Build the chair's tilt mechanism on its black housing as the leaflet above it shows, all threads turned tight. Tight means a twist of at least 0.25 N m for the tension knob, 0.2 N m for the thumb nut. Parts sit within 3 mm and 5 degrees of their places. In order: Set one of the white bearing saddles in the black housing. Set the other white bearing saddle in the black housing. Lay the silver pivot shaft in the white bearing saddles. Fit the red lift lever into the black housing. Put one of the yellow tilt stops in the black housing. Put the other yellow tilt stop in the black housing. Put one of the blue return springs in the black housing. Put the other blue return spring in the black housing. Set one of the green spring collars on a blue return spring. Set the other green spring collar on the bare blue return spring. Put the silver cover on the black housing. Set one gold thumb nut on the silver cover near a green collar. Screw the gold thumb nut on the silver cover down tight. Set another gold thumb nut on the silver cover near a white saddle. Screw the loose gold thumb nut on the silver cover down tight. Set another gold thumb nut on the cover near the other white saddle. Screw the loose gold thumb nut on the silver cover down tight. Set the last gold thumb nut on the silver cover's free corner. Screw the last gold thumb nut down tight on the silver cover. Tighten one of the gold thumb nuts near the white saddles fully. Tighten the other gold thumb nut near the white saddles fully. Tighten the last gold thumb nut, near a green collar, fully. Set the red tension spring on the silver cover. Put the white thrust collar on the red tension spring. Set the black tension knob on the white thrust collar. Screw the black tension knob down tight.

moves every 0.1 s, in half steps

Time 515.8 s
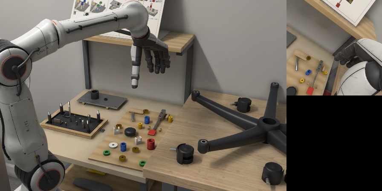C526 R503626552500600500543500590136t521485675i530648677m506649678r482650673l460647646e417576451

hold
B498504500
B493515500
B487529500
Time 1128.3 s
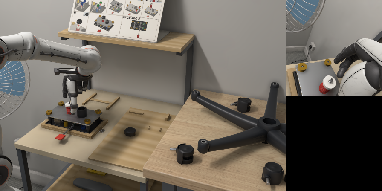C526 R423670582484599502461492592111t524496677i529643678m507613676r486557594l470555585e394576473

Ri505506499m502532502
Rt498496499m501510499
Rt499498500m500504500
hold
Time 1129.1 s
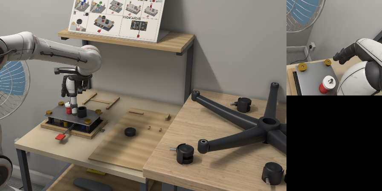C526 R423668582484599502461492592136t521485675i534644678m509648678r486557594l470555585e393576472

R543464479501498498500t500514501m500488500
R576478465501498496500i500495498m500488500
R596496457500498494500i500493499m500488500
R603514452498498493500i500488500m500488500
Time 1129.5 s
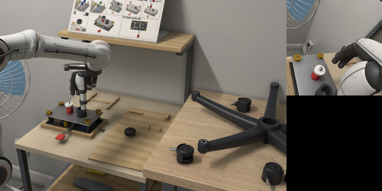C526 R437663576487599503459492591109t521501678i534633678m509631678r486557594l470555585e396577472

R606524452497498492500t500502498i500487500m500488500
R602526454498498490500t500509500i500487500m500488500
R602526454498498490500t500512500i500488500m500488500
R603526452498498490500t500512500i500488500m500488500
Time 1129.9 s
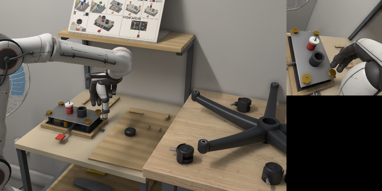C526 R460669565492600502458495590085t521509677i534615678m509615678r486557594l470555585e405579475

R603526452498498490500t500511500i500495500m500495500
R602526454498498490500t500511500i500495500m500496500
R594528457t500511500m500498500
R581530462498500493500t500501500m500497500r500500499l500500499
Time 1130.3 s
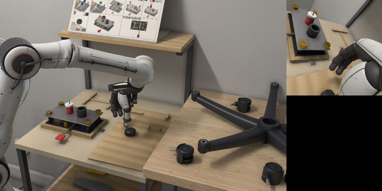C526 R482675556497600501456498590063t521523677i534607678m509607678r486557594l470555585e417583478

R554530475t500501500i500497500m500497500r500500496l501501497
R526526486t500503500i500499500m501500500r500500499l501500500
R508516494i500499500m500499500l501500500
Rt500502500i500501500m500501500r500500502l500500502
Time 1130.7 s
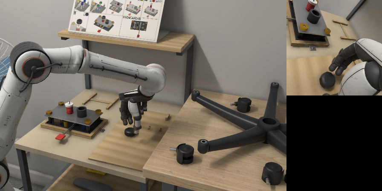C526 R491680552499600501456499590058t521526677i534605678m509605678r486557593l470555584e422586479

Rt500501500l500500501
R497498500
hold
hold
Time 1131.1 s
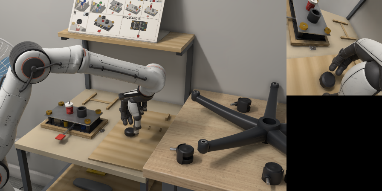C526 R491680552500600501456499590058t521526677i534606678m509606678r486557594l470556584e422586479

hold
R497498500
hold
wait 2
R496498505
